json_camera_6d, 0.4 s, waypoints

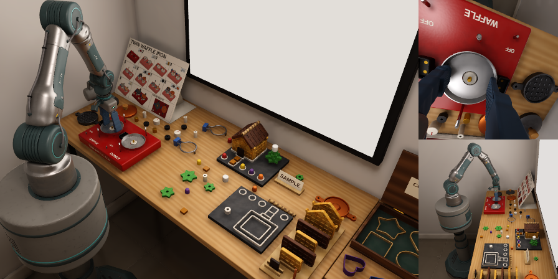R -465 -78 1789, -9 72 69, -75 -51 44, 70. Base. Camera 1139, 0 -77 -63
{"arm": {"position": [-0.465, -0.078, 1.789], "rotation": [-0.661, 0.472, -0.584, -0.745, -0.505, 0.435], "gripper": 0.070}, "base": [0.000, 0.000, 0.000]}

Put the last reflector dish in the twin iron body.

{"arm": {"position": [-0.464, -0.073, 1.791], "rotation": [-0.661, 0.472, -0.584, -0.745, -0.505, 0.436], "gripper": 0.050}, "base": [0.000, 0.000, 0.000]}
